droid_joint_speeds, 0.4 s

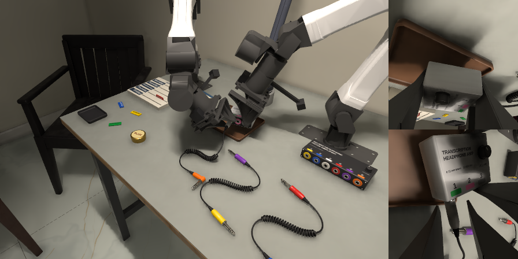R joints 44 31 91 50 49 21, 250 55 57, -38 55 -74, -29 69 66, 34. L joints 59 -19 138 34 88 -9, 188 87 50, 20 -40 -90, 93 38 4, 62. Camera 739 420 468, -56 -58 -59, -71 70 -2

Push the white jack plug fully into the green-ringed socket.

[-0.11, 0.00, -0.25, 0.32, 0.00, -0.13, 0.55, -0.17, -0.09, 0.05, 0.06, -0.13, -0.21, 0.31]
